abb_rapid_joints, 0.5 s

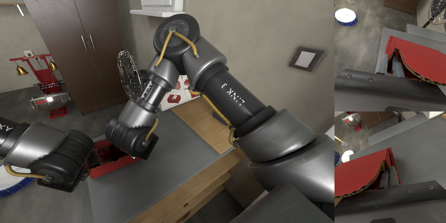R joints 115 -3 -126 126 -74 -37 45, 529 -84 966, 72 0 -70, -5 -100 -5, 2. L joints 115 0 -127 129 -74 -39 44, 528 104 964, 72 0 -70, 4 -100 5, 15. Torso joints 709. Base. Camera 127 -38 1418, 71 -35 -62, -44 -90 0
T_ROB_R: MoveAbsJ [115.5,-3.0,-125.8,126.4,-73.7,-36.7,44.6], vmax, fine, tool0;
T_ROB_R: g_MoveTo 2.0;
T_ROB_L: MoveAbsJ [115.2,-0.2,-126.8,128.7,-73.6,-38.7,43.8], vmax, fine, tool0;
T_ROB_L: g_MoveTo 14.5;
Set_torso [709.1];
Set_base [0.0,0.0,0.0];

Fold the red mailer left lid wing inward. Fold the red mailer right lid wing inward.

T_ROB_R: MoveAbsJ [115.3,-2.3,-125.3,125.8,-72.9,-35.6,42.9], vmax, fine, tool0;
T_ROB_R: g_MoveTo 0.0;
T_ROB_L: MoveAbsJ [116.8,2.5,-125.6,132.9,-72.8,-39.6,46.0], vmax, fine, tool0;
T_ROB_L: g_MoveTo 26.0;
